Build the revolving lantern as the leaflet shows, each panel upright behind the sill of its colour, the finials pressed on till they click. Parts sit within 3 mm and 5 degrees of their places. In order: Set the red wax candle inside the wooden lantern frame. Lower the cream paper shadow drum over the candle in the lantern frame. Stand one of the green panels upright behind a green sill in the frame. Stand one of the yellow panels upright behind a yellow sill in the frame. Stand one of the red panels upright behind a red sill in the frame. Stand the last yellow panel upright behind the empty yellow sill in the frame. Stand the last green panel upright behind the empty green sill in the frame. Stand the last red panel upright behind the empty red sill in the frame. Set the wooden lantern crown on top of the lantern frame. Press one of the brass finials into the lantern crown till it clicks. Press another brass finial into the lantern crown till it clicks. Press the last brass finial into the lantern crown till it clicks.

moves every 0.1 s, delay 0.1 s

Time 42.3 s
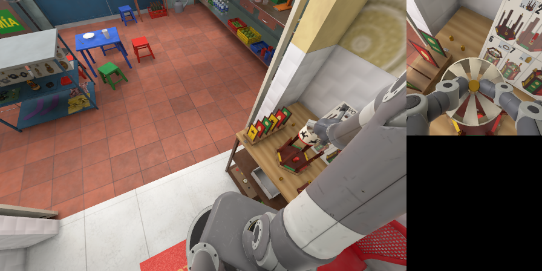C559 R634658353534574558586501448011t500481675i530595676m500515678r470596676e560528275

R497515483
R498522493
R499533498
R500539499
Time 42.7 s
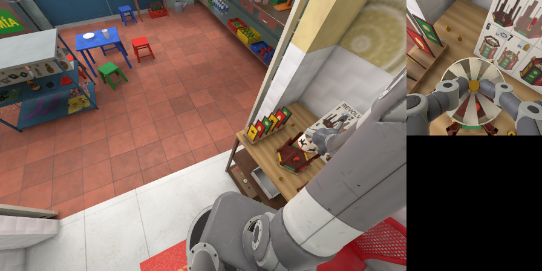C559 R633668350534574558586501449011t500481675i530595676m500515678r470596676e563531282

R499540499e515530547
R499536499e514530541
R499528498e510526533
R499519498e507520524
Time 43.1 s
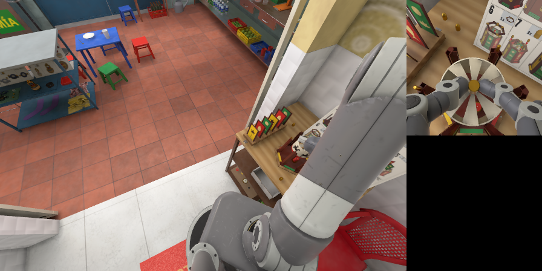C559 R633683350534574558586501449011t500481675i530595676m500515678r470596676e567542298

R499510498e505512514
hold
hold
hold
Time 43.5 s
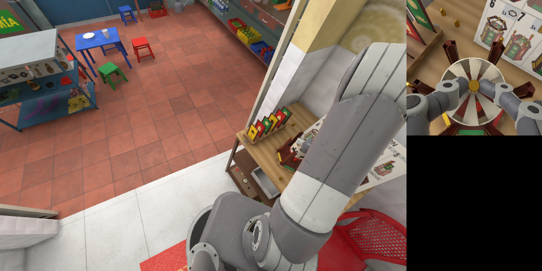C559 R634685350534574558586501449011t500481675i530595676m500515678r470596676e568544300

hold
R499502500
R499503500
R498504499
R499505499
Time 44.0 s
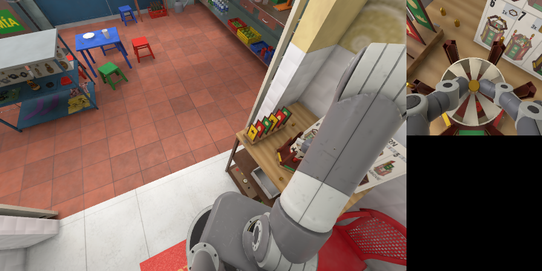C559 R633686350534574558586501449011t500481675i530595676m500515678r470596676e568544301

R499506499
R499506499
R499506499
R499506499
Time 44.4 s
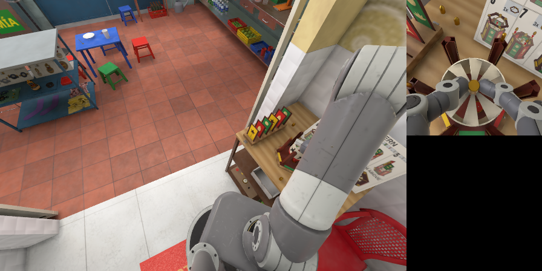C559 R633689350534574557586501448011t500481675i530595676m500515678r470596676e569547303

R499505499
R499505499
hold
hold
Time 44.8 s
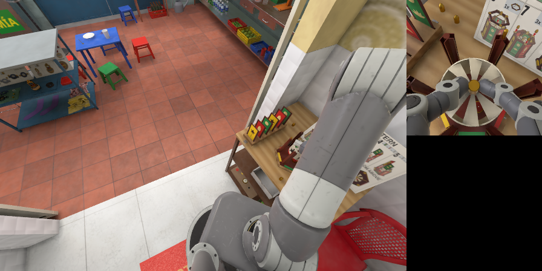C559 R633690350534574558586501448011t500481675i530595676m500516678r470596676e569548305

Rt500505498i500499500m500491497
R499500499t500502499m500497499
R499495499t500499500i500501500m500501500
R499488499t500498500i500501500m500502500
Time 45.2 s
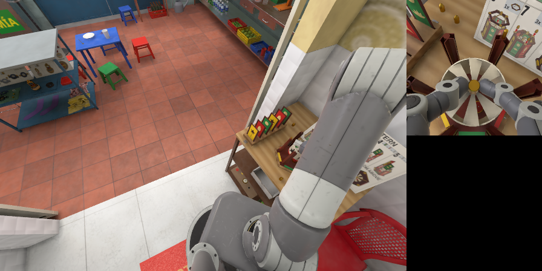C559 R633690350534574558586501448013t500481675i530595676m500517678r470596676e568547304

R499481501499499499500t500497500m500503500
R498479505497497499500t500495500m500504500
R497483516494495498500t500493500i500514492m500507500r500514493
R497489526492493498500t500495500i500521487r500517491
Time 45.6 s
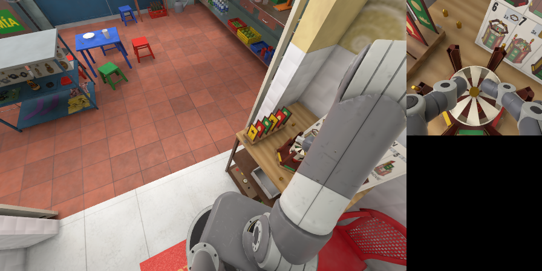C559 R633681354533576556588497452021t500476675i530598675m500521678r470598675e565541297

R496493531490491497500i500520487r500517490
R496496529489490497500i500515489r500515489e514503498
R497498520492493498500i500511492r500513490
R499499510495496499500i500508494r500510492
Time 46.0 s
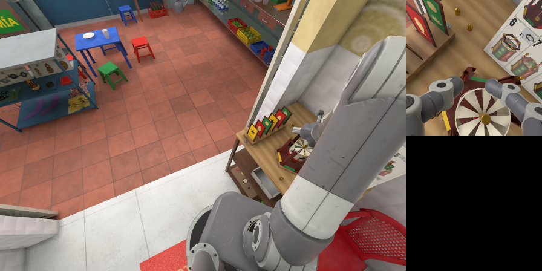C559 R632679366530583548593487465028t500473675i530620661m500525678r470618662e566539294

R497500505497497500500r500506495
R496501504498497500500
R495503503498497500500
R496503504498498499500
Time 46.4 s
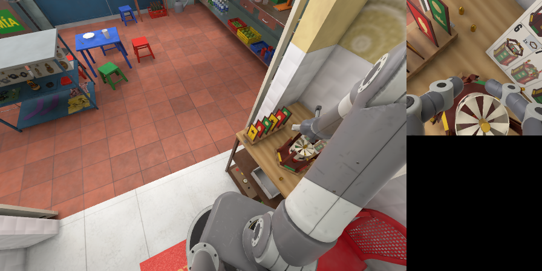C559 R631679369528585545594485470028t500473675i530624657m500525678r470624657e571539292

R496506503497498500500
R495508502496497500500
R500501503498497499500e544511484
R499497509498496498500
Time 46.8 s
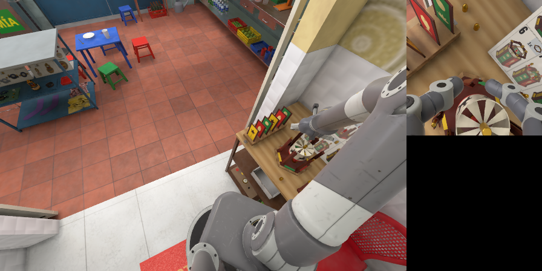C559 R631679372527586542595483475028t500473675i530624657m500525678r470624657e581540286

R499496516496494498500i500500499
R496500518493492499500e550527490
R497499520492491500500i500501499e545531498
R496497524491489500500i500505496
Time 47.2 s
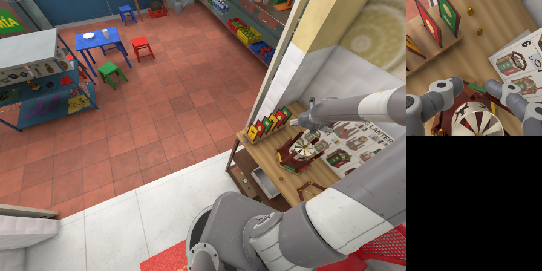C559 R630678380524590535597478489028t500473675i530621660m500525678r470624657e597547280

R495497527490487500500i500505496
R495499528490487500500i500503497
R496499527490487500500
R496498527490487500500
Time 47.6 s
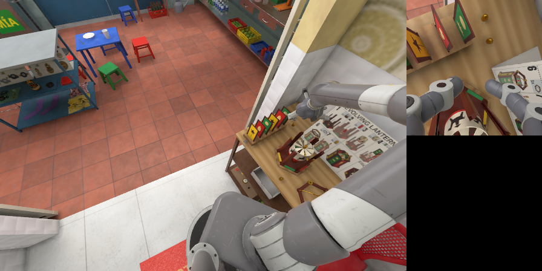C559 R629677393518595525597479512028t500473675i530623659m500525678r470624657e607558286

R496498528490487500500i500503498
R496500529490487501500
R496503530491487501500i500502498
R495506532491486501500
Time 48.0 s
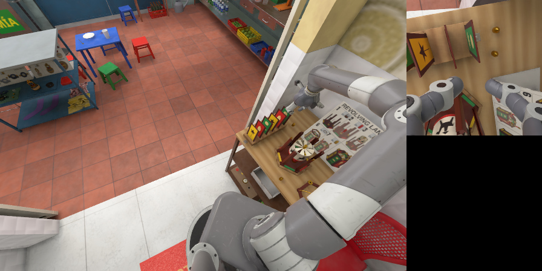C559 R627677406512598513592484535028t500473675i530625657m500525678r470624657e609573299

R496511529492487501500e492561545
R496518523493489502500e489563541
R499521511495493501500e490554531
R499519503498496500500e493540519
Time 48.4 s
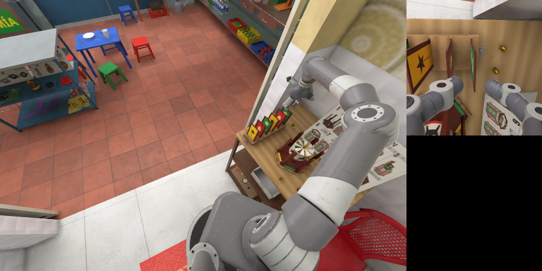C559 R626685415508600504586491550028t500473675i530625657m500525678r470624657e607593312

R499512499
R499504498
hold
hold
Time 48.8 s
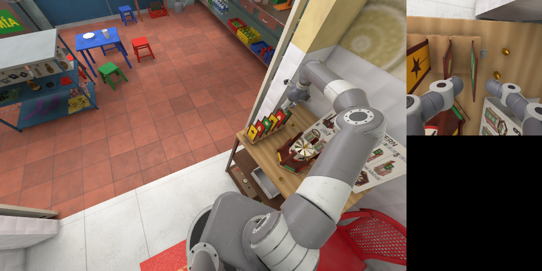C559 R626687415508600504586491550028t500473675i530625657m500525678r470624657e607596313

R499500499m500499500
R500502499t500504500m500495500
R500505499
R500507499m500495500
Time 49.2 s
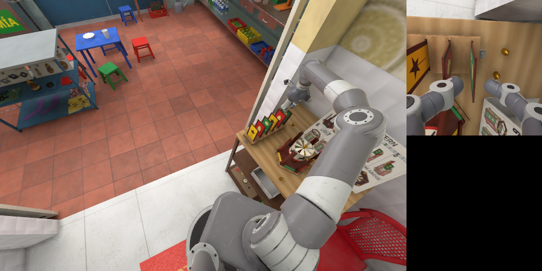C559 R627688415508600504586491550023t500475675i530625657m500522678r470624657e607597313

R500507499t500504501m500495500
R500506499t500504501m500495500
R499506498t500504500m500495500
R498504498t500505500m500495500
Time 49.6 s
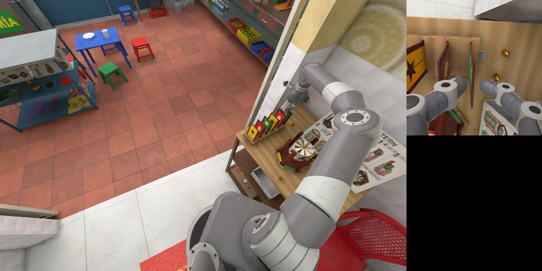C559 R627691415508600504586491550014t500480676i530625657m500516678r470624657e607599314

R498502498t500506500m500495500
Rm500495500
R499500498t500505500m500494500
Rt500506500m500494500
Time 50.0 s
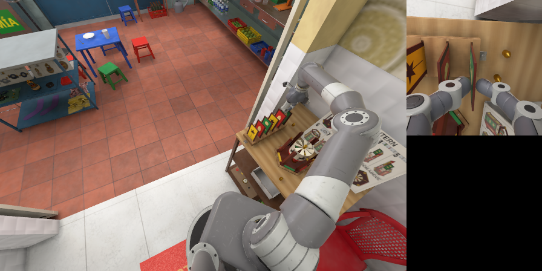C559 R627692415508600504586491550003t500485676i530625657m500511678r470624657e607599314

Rt500506500
Rt500502499m500496498
R498499498t500505497i500496504m500490495r500496503
R498494498t500508495i500493506m500485492r500493506
R499485498t500509495i500493506m500485492r500493506
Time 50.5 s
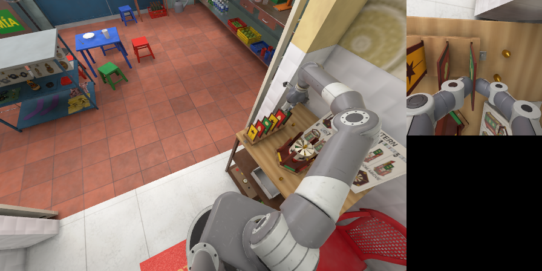C559 R627691415508600504586491550000t500487676i530622659m500509678r470621660e607598313

R499474497t500510496i500492506m500485493r500492506
R500466495i500492506r500492506
R502458491i500492506r500492506
R504455484i500492505r500492505
